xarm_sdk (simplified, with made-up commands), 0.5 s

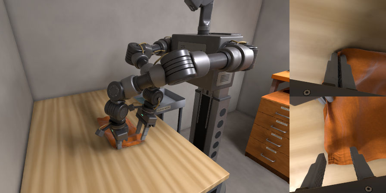R 503 101 838, 31 -3 -95, -1 -100 3, 44. L 617 100 814, -3 -14 -99, 0 -99 14, 3. Base. Camera 805 686 1320, -45 -80 -39, -87 49 0
right.set_servo_cartesian([503.2, 101.4, 837.6, 178.4, -17.8, 0.1])
right.set_gripper_position(342)
left.set_servo_cartesian([617.2, 100.4, 814.3, 171.8, 1.7, -0.1])
left.set_gripper_position(22)
base.move(0.0, 0.0, 0.0)

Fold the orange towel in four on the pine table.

right.set_servo_cartesian([505.7, 107.4, 823.1, 178.7, -11.2, 0.0])
right.set_gripper_position(388)
left.set_servo_cartesian([617.2, 100.7, 812.0, 171.9, 1.8, -0.1])
left.set_gripper_position(11)
